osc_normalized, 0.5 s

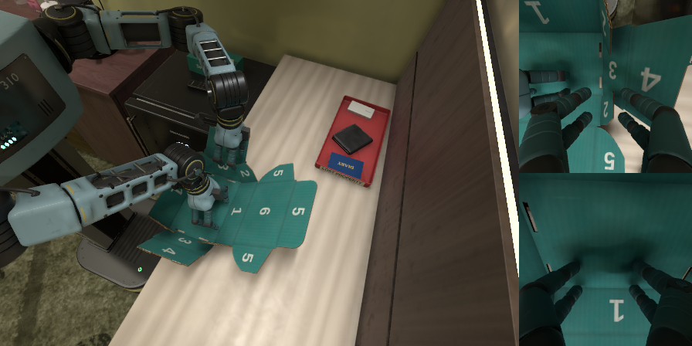R 515 60 880, 20 2 -98, -9 100 0, 65, tips 18 -39 130, 19 42 130, -19 41 131, -19 -40 131. L 508 193 965, 0 -5 -100, -6 100 -5, 35, tips 19 26 131, 19 -26 131, -19 -26 131, -19 25 131. Base. Camera 711 -170 1534, -17 51 -84, 93 37 4

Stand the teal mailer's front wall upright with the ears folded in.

[0.000, 0.000, 0.000, 0.000, 0.000, 0.000, -0.17, 0.000, 0.000, 0.000, 0.000, 0.000, 0.000, 0.000, 0.000, 0.000, 0.000, 0.000, 0.000, 0.024, 0.006, -0.152, 0.000, 0.000, 0.000, 0.37, 0.000, 0.000, 0.000, 0.000, 0.000, 0.000, 0.000, 0.000, 0.000, 0.000, 0.000, 0.000, 0.000, 0.000, 0.000]
